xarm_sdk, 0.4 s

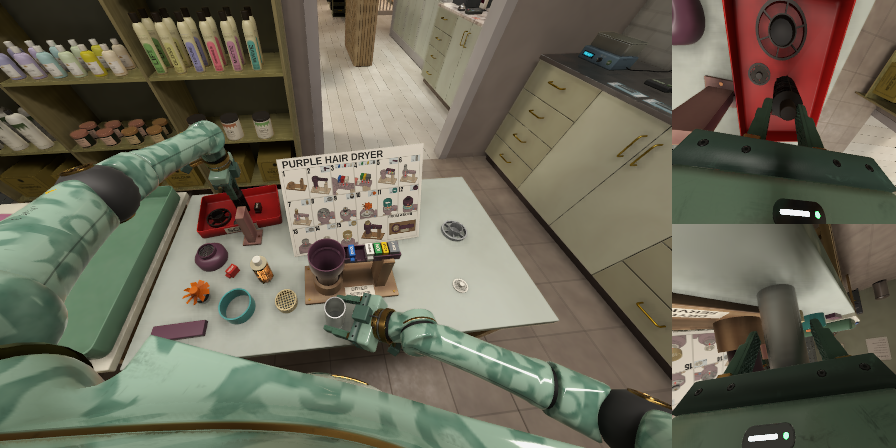R 288 51 56, 16 83 -53, -98 18 0, 70. L 584 463 118, 9 5 -99, 94 32 10, 32. Base. Head 12 52. Camera 121 16 643, 60 13 -79, 21 -98 0
right.set_servo_cartesian([287.6, 51.4, 55.9, -179.7, 58.1, -100.4])
right.set_gripper_position(543)
left.set_servo_cartesian([584.2, 462.8, 118.3, 174.3, -1.1, 109.0])
left.set_gripper_position(249)
base.move(0.0, 0.0, 0.0)
head.move(12.0, 52.1)

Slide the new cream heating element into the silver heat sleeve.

right.set_servo_cartesian([281.8, 18.5, 76.6, -179.7, 58.1, -100.4])
left.set_servo_cartesian([582.3, 461.6, 143.1, 174.2, -1.2, 109.0])
head.move(11.9, 52.0)
